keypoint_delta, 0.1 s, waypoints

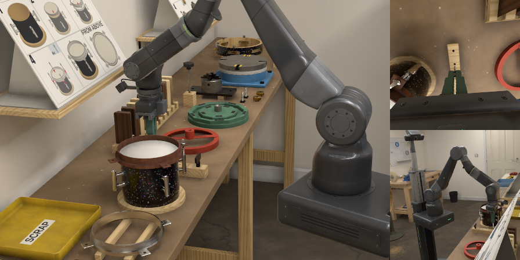R -143 673 1720, 0 100 0, 29 0 96, 4. Base. Camera 1618, -1 36 93, 100 3 0

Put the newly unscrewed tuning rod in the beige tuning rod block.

R500505500501499505498499496 B500499500
